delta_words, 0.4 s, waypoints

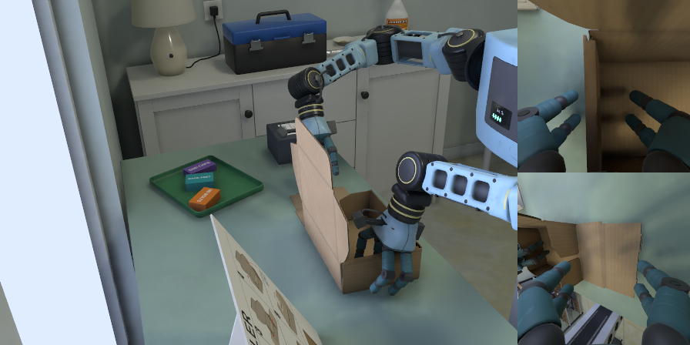R 112 599 1124, 11 82 -56, -16 57 80, 89, tips 18 -52 131, 19 53 131, -19 53 131, -19 -53 131. L 176 644 798, -34 94 -4, -19 -3 98, 65, tips 19 41 125, 19 -40 124, -19 -40 124, -19 39 125. Base. Camera 661, -3 46 89, 100 6 0

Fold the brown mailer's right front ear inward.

R left 1 down 9 away 1 tipaway 0 close 43t500524481i500477482m500476482r500522483 L down 8 away 1 tipnear 1 open 1t500500500i500500500m500500500r500520501 B500500500
